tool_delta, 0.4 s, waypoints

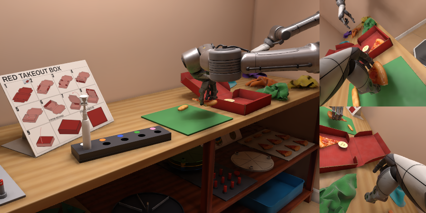R 553 327 1786, 0 100 0, -100 0 4, 46, tips 12 8 133, 16 94 135, 7 47 80, -11 43 71. L 222 403 1395, 1 100 1, -68 1 -74, 59, tips 12 -13 134, 25 -91 136, 7 -86 135, -11 -82 131. Base. Camera 1360, 0 30 96, 100 0 0

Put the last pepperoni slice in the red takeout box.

R500500500500500500499t500500500m500500500r500500500 L508443471500500475485t499488499i500506500m500505499r500500500 B500500500
